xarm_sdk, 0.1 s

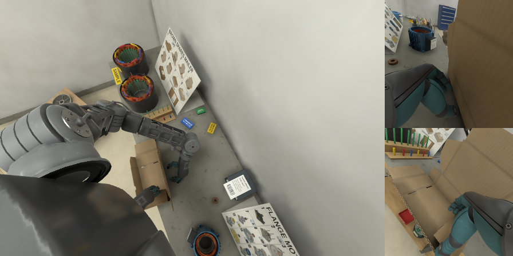R -1 157 67, -6 5 -100, 99 15 -5, 89, tips 14 -6 124, 22 98 126, 4 98 125, -13 98 121. L 151 183 62, -60 31 -74, 29 94 16, 42, tips 15 -19 124, 21 -75 126, 4 -75 125, -12 -76 122. Base. Head 55 69. Camera 192 46 930, 21 30 -93, 82 -57 0
right.set_servo_cartesian([-1.3, 156.7, 67.4, -177.0, -3.2, 98.3])
right.set_gripper_position(787)
right.move_thumb(14.1, -6.1, 124.0)
right.move_index(21.5, 97.6, 125.8)
right.move_middle(4.0, 98.0, 125.3)
right.move_ring(-12.7, 97.5, 121.4)
left.set_servo_cartesian([150.9, 183.0, 61.6, 167.5, -40.9, 171.2])
left.set_gripper_position(369)
left.move_thumb(15.3, -18.5, 124.2)
left.move_index(20.8, -75.3, 125.6)
left.move_middle(4.0, -75.2, 125.1)
left.move_ring(-12.3, -75.5, 122.1)
base.move(0.0, 0.0, 0.0)
head.move(54.9, 68.7)

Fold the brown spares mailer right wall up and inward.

right.set_servo_cartesian([7.1, 155.3, 63.4, -180.2, -3.7, 98.4])
right.set_gripper_position(740)
right.move_thumb(15.1, -0.1, 125.0)
right.move_index(20.5, 96.6, 125.8)
right.move_middle(4.0, 97.0, 125.3)
right.move_ring(-12.7, 97.4, 121.4)
left.set_servo_cartesian([147.9, 183.9, 62.6, 167.6, -40.9, 171.1])
left.set_gripper_position(374)
left.move_thumb(15.4, -18.4, 124.2)
left.move_index(20.8, -75.2, 125.6)
left.move_middle(4.0, -75.3, 125.7)
left.move_ring(-12.3, -75.4, 122.0)
base.move(-0.1, -0.1, 0.0)
